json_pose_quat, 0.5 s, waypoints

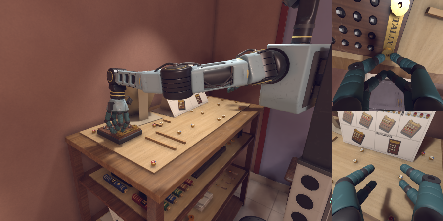R 481 -192 150, 65 46 -61, 58 -82 0, 48, tips 19 -32 131, 19 32 131, -19 32 131, -19 -31 131. L 463 570 75, -5 13 -99, -91 -42 -1, 8, tips 21 11 131, 19 -12 132, -19 -7 130, -19 3 130. Base. Camera -259 856 418, 75 -57 -33, -60 -80 0
{"right": {"position": [0.481, -0.192, 0.150], "rotation": [0.133, -0.854, -0.272, -0.423], "gripper": 0.048, "thumb": [0.019, -0.032, 0.131], "index": [0.019, 0.032, 0.131], "middle": [-0.019, 0.032, 0.131], "ring": [-0.019, -0.031, 0.131]}, "left": {"position": [0.463, 0.570, 0.075], "rotation": [0.039, -0.842, 0.536, 0.056], "gripper": 0.008, "thumb": [0.021, 0.011, 0.131], "index": [0.019, -0.012, 0.132], "middle": [-0.019, -0.007, 0.130], "ring": [-0.019, 0.003, 0.130]}, "base": [0.000, 0.000, 0.000]}

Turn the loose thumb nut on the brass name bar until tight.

{"right": {"position": [0.481, -0.192, 0.149], "ring": [-0.019, -0.032, 0.131]}, "left": {"position": [0.464, 0.571, 0.073], "rotation": [0.040, -0.840, 0.539, 0.057], "gripper": 0.032, "thumb": [0.019, 0.024, 0.131], "index": [0.019, -0.023, 0.131], "middle": [-0.019, -0.022, 0.131], "ring": [-0.019, 0.022, 0.131]}}
